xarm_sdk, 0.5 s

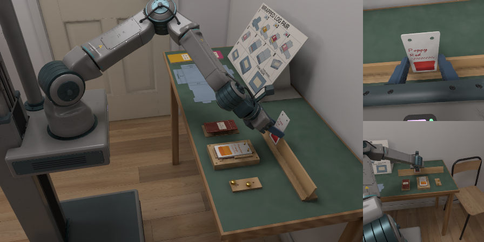R 718 -162 68, 76 -2 -65, -2 -100 0, 53. Base. Camera 252 -886 715, 16 78 -61, 98 -20 0
arm.set_servo_cartesian([718.3, -162.3, 68.4, 179.6, -49.6, -0.8])
arm.set_gripper_position(412)
base.move(0.0, 0.0, 0.0)

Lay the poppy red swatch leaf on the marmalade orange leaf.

arm.set_servo_cartesian([718.3, -162.1, 84.4, 179.8, -47.6, -1.0])
arm.set_gripper_position(366)
